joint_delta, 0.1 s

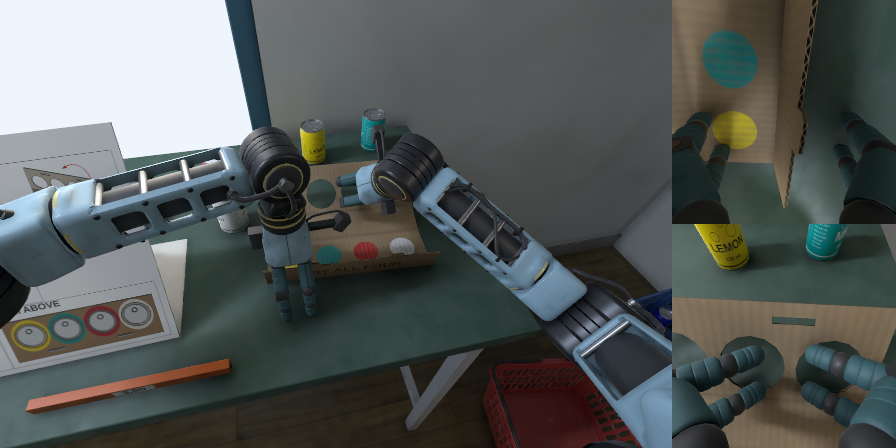R joints 37 32 -36 110 23 -86 131, 587 -179 36, 66 0 -75, 0 -100 0, 30, tips 19 -22 108, 19 24 110, -19 22 109, -19 -24 110. L joints 84 15 -88 92 -93 92 -103, 429 -11 17, -4 0 -100, -100 -1 4, 112, tips 18 60 131, 19 -73 127, -19 -63 130, -19 59 132. Torso joints 621. Base. Head -12 48. Camera 128 -17 470, 66 -14 -74, -21 -98 0

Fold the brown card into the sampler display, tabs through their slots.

R517485498469522478487508t500496502i500507503m500509503r500496501 L501505507514513507509493t500500500i500512504m500489496r500501500 B500500500 E500500
